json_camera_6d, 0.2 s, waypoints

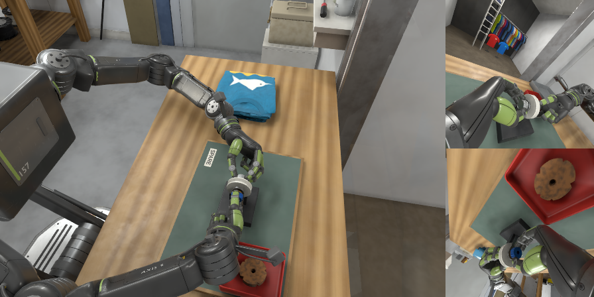R 30 119 769, 11 -73 67, 2 67 74, 20, tips 15 31 123, 23 67 126, 7 66 124, -10 43 55, -22 42 50. L 46 69 814, -23 86 -45, -97 -15 20, 15, tips 16 -33 123, 24 -63 125, 6 -62 125, -10 -43 56, -22 -42 51. Base. Camera 742, 1 -67 -74
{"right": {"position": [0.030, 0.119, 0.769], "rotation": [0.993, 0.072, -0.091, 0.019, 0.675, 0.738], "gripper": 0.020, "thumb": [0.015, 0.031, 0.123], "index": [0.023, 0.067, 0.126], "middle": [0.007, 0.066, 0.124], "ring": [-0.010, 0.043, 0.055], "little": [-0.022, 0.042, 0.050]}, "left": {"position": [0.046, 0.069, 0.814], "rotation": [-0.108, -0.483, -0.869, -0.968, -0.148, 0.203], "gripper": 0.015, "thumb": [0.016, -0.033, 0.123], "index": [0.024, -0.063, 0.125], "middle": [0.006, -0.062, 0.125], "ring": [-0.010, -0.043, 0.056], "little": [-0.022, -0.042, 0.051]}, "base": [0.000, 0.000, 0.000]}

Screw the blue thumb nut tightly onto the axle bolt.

{"right": {"position": [0.030, 0.122, 0.769], "rotation": [0.993, 0.071, -0.091, 0.019, 0.676, 0.737], "gripper": 0.005, "thumb": [0.017, 0.046, 0.118], "index": [0.022, 0.060, 0.124], "middle": [0.006, 0.059, 0.121], "ring": [-0.011, 0.043, 0.055], "little": [-0.022, 0.042, 0.051]}, "left": {"position": [0.046, 0.069, 0.814], "rotation": [-0.106, -0.485, -0.868, -0.968, -0.150, 0.202], "gripper": 0.000, "thumb": [0.016, -0.048, 0.118], "index": [0.022, -0.054, 0.123], "middle": [0.006, -0.054, 0.121], "ring": [-0.010, -0.043, 0.056], "little": [-0.021, -0.041, 0.051]}, "base": [0.000, 0.000, 0.000]}
